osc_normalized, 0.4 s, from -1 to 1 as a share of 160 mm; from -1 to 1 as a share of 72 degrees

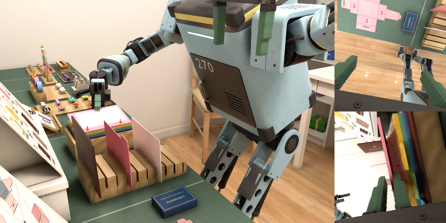R 458 -185 109, 33 93 -19, 0 -20 -98, 13. L 329 353 402, 0 0 -100, 0 -100 0, 110. Base. Camera 738 810 506, -45 -81 -38, -87 49 0

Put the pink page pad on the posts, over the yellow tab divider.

[0.004, -0.149, 0.023, 0.000, 0.000, 0.000, 0.77, 0.000, 0.000, 0.000, 0.000, 0.000, 0.000, -1.00, 0.000, 0.000, 0.000]
